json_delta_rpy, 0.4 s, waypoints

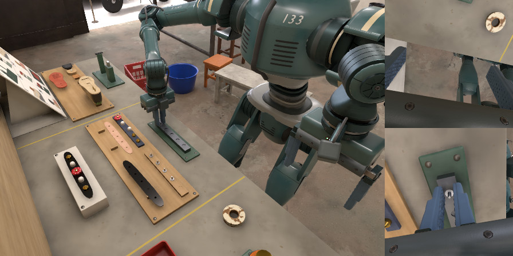R 326 -252 35, 0 -1 -100, -100 1 0, 13. L 329 314 253, 0 0 -100, 0 -100 0, 110. Base. Camera 692 412 617, -47 -61 -64, -79 61 0

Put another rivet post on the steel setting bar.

{"right": {"position": {"x": 10.3, "y": 22.5, "z": 26.9}, "rotation": {"roll": 0.0, "pitch": -0.1, "yaw": 0.0}}, "base": {"forward": -0.2, "left": 0.1, "turn_left": 0.0}}
